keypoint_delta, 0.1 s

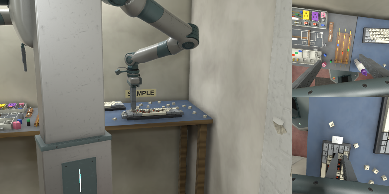R -68 478 1749, 0 100 0, -20 0 98, 16. L -547 261 1703, 0 100 0, 89 0 45, 128. Base. Camera 1334, 0 24 97, 100 0 0

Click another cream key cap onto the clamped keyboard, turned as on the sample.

R501511501500501505502501494 L500500500 B500500500
